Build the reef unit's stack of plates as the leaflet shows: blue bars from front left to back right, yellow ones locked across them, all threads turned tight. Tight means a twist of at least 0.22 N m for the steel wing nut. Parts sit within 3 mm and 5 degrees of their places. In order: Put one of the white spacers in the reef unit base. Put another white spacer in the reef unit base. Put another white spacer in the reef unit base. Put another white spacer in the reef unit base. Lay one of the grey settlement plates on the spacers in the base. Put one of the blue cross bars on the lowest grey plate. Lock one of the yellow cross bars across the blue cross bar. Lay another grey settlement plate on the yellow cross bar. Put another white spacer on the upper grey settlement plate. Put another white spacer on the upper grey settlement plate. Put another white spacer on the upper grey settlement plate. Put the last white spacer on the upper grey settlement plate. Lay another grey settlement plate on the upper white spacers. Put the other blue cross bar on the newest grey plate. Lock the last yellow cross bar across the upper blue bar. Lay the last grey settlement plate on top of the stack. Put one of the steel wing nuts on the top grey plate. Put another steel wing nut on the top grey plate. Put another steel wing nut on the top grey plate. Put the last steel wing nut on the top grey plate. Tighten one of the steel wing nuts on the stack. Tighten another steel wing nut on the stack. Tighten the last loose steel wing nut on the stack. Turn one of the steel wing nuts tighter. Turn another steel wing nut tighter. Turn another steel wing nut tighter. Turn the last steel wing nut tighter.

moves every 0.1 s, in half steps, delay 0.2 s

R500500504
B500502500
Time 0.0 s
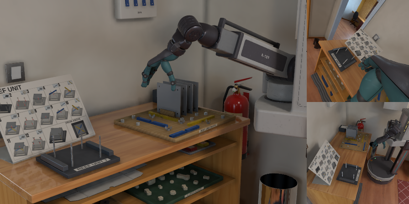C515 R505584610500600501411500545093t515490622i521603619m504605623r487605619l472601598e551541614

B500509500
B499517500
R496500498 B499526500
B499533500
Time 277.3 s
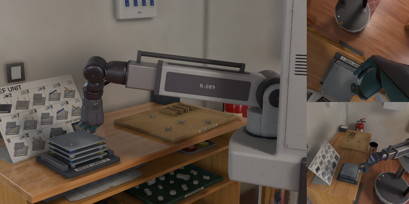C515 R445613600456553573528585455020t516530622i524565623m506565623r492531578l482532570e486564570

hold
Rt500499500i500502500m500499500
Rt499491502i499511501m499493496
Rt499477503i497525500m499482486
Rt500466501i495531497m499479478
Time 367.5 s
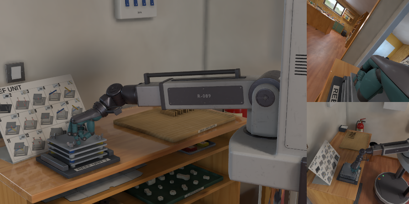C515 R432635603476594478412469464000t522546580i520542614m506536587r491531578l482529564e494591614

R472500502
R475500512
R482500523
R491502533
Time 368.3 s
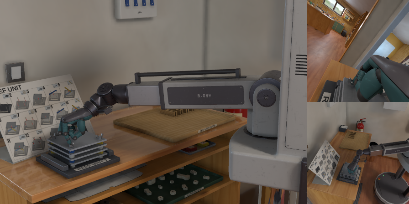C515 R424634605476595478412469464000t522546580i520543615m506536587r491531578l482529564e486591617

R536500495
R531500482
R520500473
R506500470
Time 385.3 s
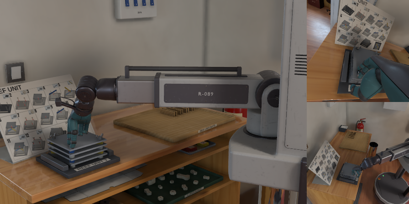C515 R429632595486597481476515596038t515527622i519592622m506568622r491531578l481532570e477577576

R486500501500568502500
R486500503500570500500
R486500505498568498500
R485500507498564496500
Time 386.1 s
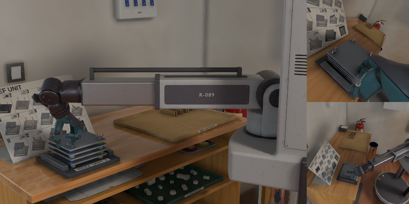C515 R423632597477597500560515578038t515527622i519592622m506568623r491531578l481532570e450577570

R498500504498524500500
R493500510496550498500
R491500513494558496500i499500500
R493500514492556495500
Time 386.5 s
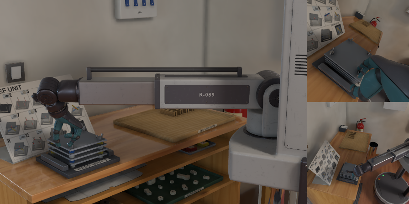C515 R422632598477597502570515570038t515527622i519592622m506568623r491531578l481532570e448577571

R497500510494534498500
R500500504498512498500
Rm501499500
hold
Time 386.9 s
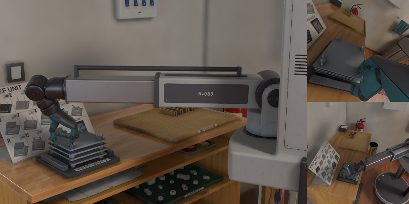C515 R421632600481598505589515544039t515527622i519592622m506569623r491531578l481532570e437576578

R504500500500496502500
R506500496504478502500m500499500
R509500491506462502500
R507494492504472502500
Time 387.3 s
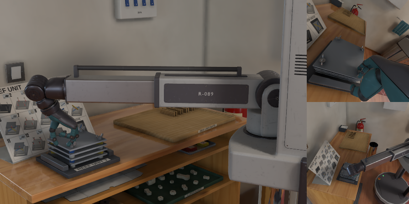C515 R421632600481598505587515546038t515527622i519592622m506568623r491531578l481532570e437576578

R504484498502490502500
R502470502500492500500
R504462502498484498500
R508472505498458496500
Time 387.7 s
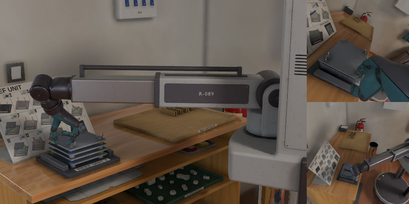C515 R421630599479598504578515561038t515527622i518592622m506568623r491531578l481532570e442575574

R511488509500430494500
R513500511501412490500
R513502513499406490500
R513502513499406490500
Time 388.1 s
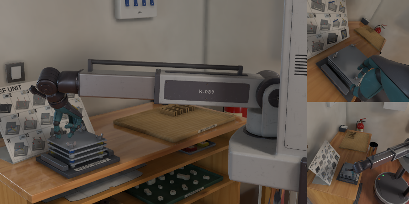C515 R423625600484599495549512586038t515527622i518592622m506568623r491531578l481532570e448570573

R513500511499404490500
R511500509499402490500
R511500511499402492500
R513502509500404494500
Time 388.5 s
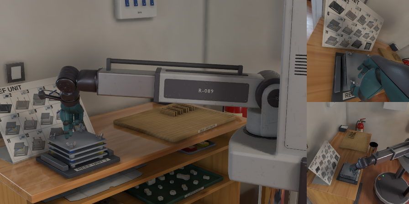C515 R425625602500599487480512597038t515527622i518592622m506568623r491531578l481532570e462570576

R513502509502406494500
R514502507506404496500
R514502507510404501500
R516504507510404503500
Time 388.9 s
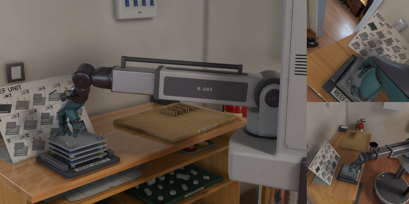C515 R428625604515599494421515560038t515527622i518592622m506568623r491531578l481532570e473570585

R516504507508404501500
R516504507508404501500
R518504507510404501500
R518504507508412501500
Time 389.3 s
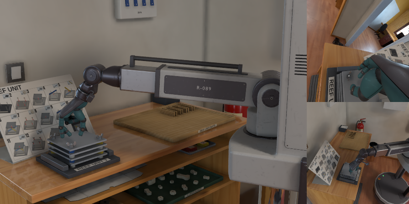C515 R431626606512598513401513492038t515527622i518592622m506568623r491531578l481532570e480571595

R514504507506422500500
R510508507504442500500
R508510505502462500500
R506506502500480500500
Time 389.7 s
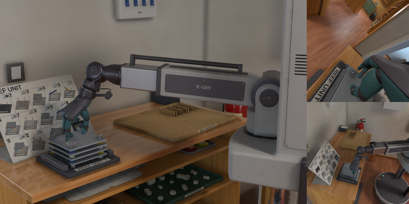C515 R433627607501597523421515440038t515527622i518592622m506568623r491531578l481532570e480571605

R504502500
hold
hold
R504508494498522498500
R505516490498540496500
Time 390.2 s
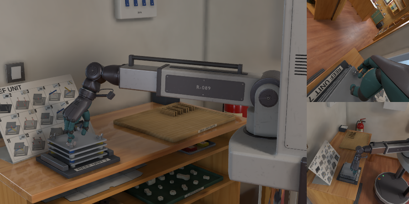C515 R434628608497597524433516427038t515527622i518592622m506568623r491531578l481532570e479572608

R505520492500528498500
R504518498500514500500
R504512496496530498500
R505504490492554497500
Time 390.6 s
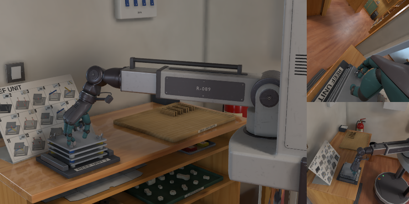C515 R434631607503597523421517441038t515527622i518592622m506568623r491531578l481532570e481575604

R505500486490566497500
R505500486488568497500
R501500486488568499500
R501500488486568499500
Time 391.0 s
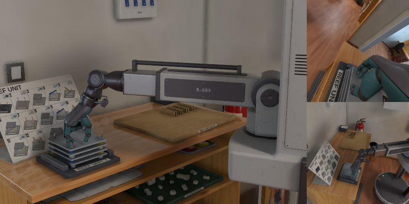C515 R435632604512598515406516471038t515527622i519591622m506568623r491531578l481532570e483576599

R499500488486566501500
R499500488488568503500
R497500490488570505500m501501500
R495500490487568507500
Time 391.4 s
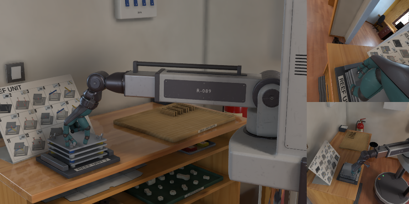C515 R435632601517599500402516513038t515527622i519591622m506568623r491531578l481532570e483576592

R495500490489568509500
R495500490491564507500
R496500494496540506500
hold
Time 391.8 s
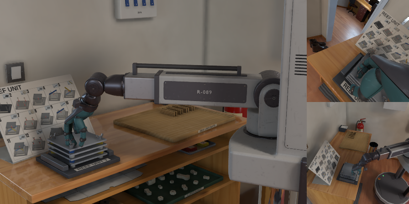C515 R433632598506598483424516563038t515527622i519591622m506567622r491531578l481532570e483577585

hold
hold
R498500498498530504500
R492500495495558508500m500502501
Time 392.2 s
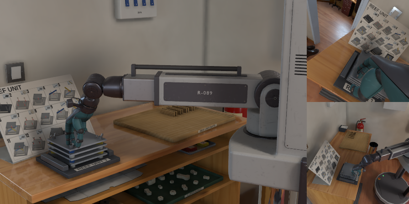C515 R432632597500598481436515575038t515527622i519591622m506567622r491531578l481532570e482577582

R490500493495566508500
R488500493497568508500
R488500497500568506500
R488500499500568504500
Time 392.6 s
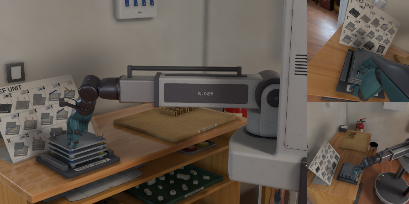C515 R430632596489597480465515592038t515527622i519591622m506567623r491531578l481532570e478577577

R486500499500568502500
R486500501500568500500
R486500505498568498500
R487500507498564498500
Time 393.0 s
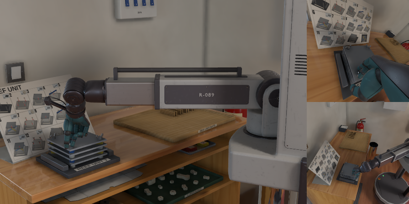C515 R427632596478597489515515598038t515527622i519591622m506567623r491531578l481532570e467577570

R494500506500540498500
R500500502
Ri499499500
hold
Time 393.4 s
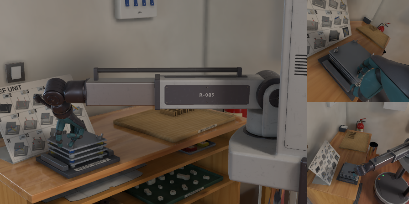C515 R424632597476597499554514583038t515527622i519591622m506567623r491531578l481532570e453577570

R502500502498504500500
R498500506496528500500i499500500
R491500509496554498500
R489500513494566494500
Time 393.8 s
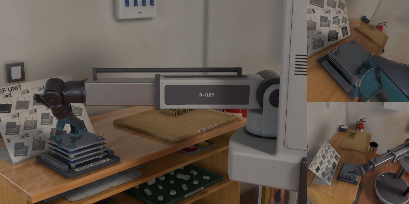C515 R424632597476597499555514582038t515527622i519591622m506567623r491531578l481532570e452577570

R491500513492564493500
R497500510494540498500
hold
hold
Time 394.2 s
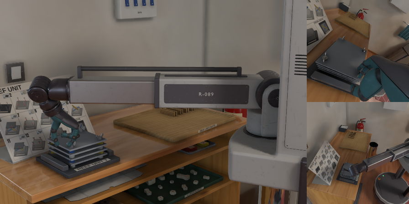C515 R421632600480598505586515549038t515527622i519592622m506568623r491531578l481532570e439576576

hold
R504500496502480500500
R507500492506464502500
R506494494504474502500m501500500
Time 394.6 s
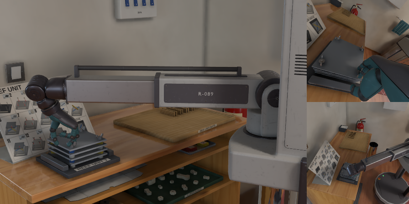C515 R421632600481598505589515544038t515527622i519592622m506568623r491531578l481532570e437576578

R504484498
R504470500500494500500
R504462502500484500500
R508472505500458496500
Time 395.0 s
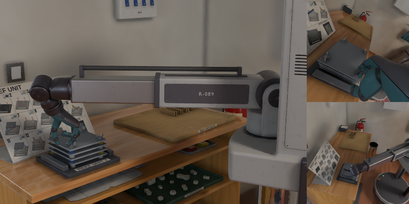C515 R422630599479598504579515559038t515527622i518591622m506568623r491531578l481532570e442575574

R511488509499430492500
R511498511499414490500
R511500511499408490500
R513502511499404490500
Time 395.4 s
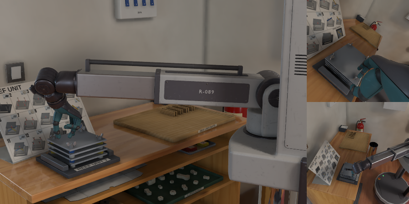C515 R423625600483598497558513581038t515527622i518591622m506568623r491531578l481532570e448570573

R513502511499402492500
R511500509499404492500
R511500509499406490500
R511502509501404492500
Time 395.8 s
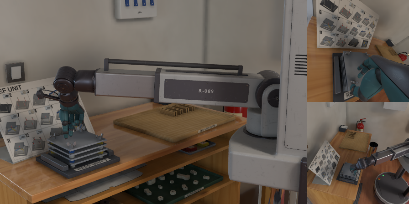C515 R425625602498599488491512599038t515527622i518591622m506568623r491531578l481532570e463570576

R511502509504404494500
R514502507506404498500
R514504505508404501500
R516504507510404501500
